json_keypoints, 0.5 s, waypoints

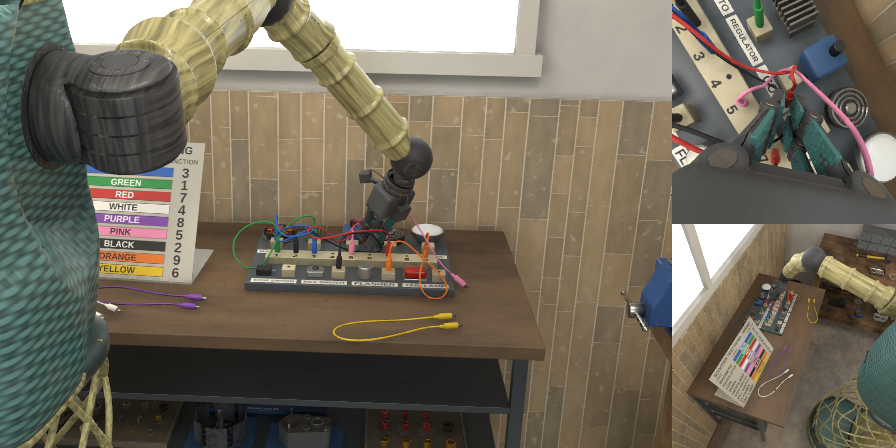R 879 -416 68, 29 37 -88, 79 -61 0, 11. Base. Camera -933 -657 775, 92 16 -35, 18 -98 2
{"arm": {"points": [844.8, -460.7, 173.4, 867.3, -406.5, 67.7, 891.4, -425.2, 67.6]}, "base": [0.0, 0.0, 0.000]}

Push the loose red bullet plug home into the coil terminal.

{"arm": {"points": [845.5, -461.4, 181.1, 874.4, -407.5, 77.3, 890.2, -419.7, 77.3]}, "base": [0.0, 0.0, -0.001]}
